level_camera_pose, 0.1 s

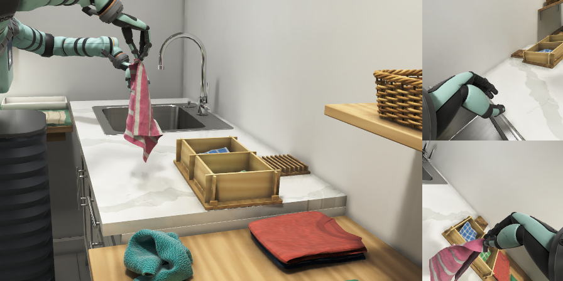R -177 111 1174, 16 98 7, 91 -17 38, 0, tips 14 34 106, 19 44 106, 4 40 106. L -258 277 1648, 14 89 -43, -99 11 -7, 24, tips 13 -21 105, 18 -57 105, 3 -58 105. Base. Camera 443, 1 27 96, 100 -3 0
R456528544516598507591483538000t500500500i500500500m500500500 L435569662514589457401511493024t500500500i500500500m500500500 B500500500

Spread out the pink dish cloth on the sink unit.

R455526552517598508590482540000t499514495i499491497m500495497 L438568663514583446401510490024m500499500
